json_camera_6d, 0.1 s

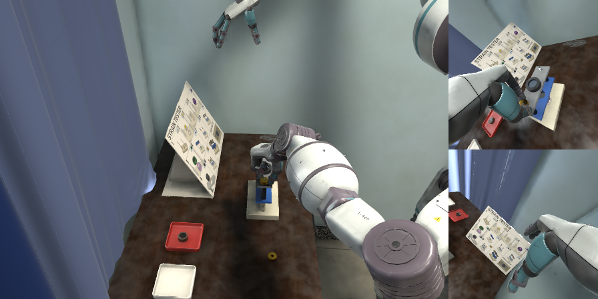R 49 -390 1397, 2 81 59, -99 11 -12, 119, tips 21 -14 152, 30 130 154, 6 130 155. L 130 91 1244, 0 80 60, 66 45 -60, 7, tips 28 -38 153, 23 -77 154, 9 -55 79. Base. Camera 976, -2 -81 -59
{"right": {"position": [0.049, -0.390, 1.397], "rotation": [0.162, 0.579, -0.799, -0.987, 0.110, -0.121], "gripper": 0.119, "thumb": [0.021, -0.014, 0.152], "index": [0.030, 0.130, 0.154], "middle": [0.006, 0.130, 0.155]}, "left": {"position": [0.130, 0.091, 1.244], "rotation": [0.749, -0.402, 0.526, 0.662, 0.450, -0.600], "gripper": 0.007, "thumb": [0.028, -0.038, 0.153], "index": [0.023, -0.077, 0.154], "middle": [0.009, -0.055, 0.079]}, "base": [0.000, 0.000, 0.000]}

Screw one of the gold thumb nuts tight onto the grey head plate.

{"right": {"position": [0.049, -0.390, 1.397], "rotation": [0.162, 0.579, -0.799, -0.987, 0.110, -0.121], "gripper": 0.119, "thumb": [0.021, -0.014, 0.152], "index": [0.030, 0.130, 0.154], "middle": [0.006, 0.130, 0.155]}, "left": {"position": [0.128, 0.090, 1.242], "rotation": [0.760, -0.399, 0.513, 0.650, 0.457, -0.607], "gripper": 0.006, "thumb": [0.026, -0.039, 0.153], "index": [0.023, -0.078, 0.154], "middle": [0.009, -0.054, 0.080]}, "base": [0.000, 0.000, 0.000]}
